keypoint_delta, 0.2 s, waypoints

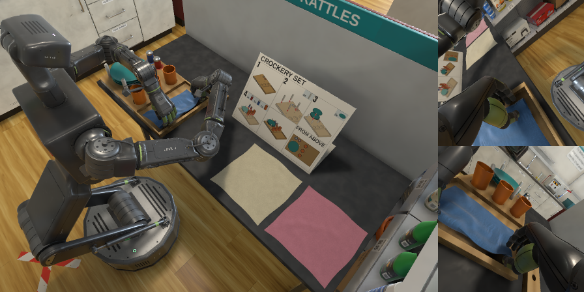R -95 911 902, -11 99 9, -68 -14 72, 20, tips 15 29 124, 21 65 125, 4 65 125, -13 65 122, -28 67 109. L -245 911 766, -10 99 10, -69 -14 70, 21, tips 15 -29 124, 21 -65 125, 4 -65 126, -12 -65 121, -27 -67 109. Base. Camera 1753, 0 82 57, 100 0 0

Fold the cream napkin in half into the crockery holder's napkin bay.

R501497499520505477478496521t500481500i500518500m500517500r500518500l500515500 L502497500478496521520504478t500518500i500482500m500483500r500486500l500485500 B500500500
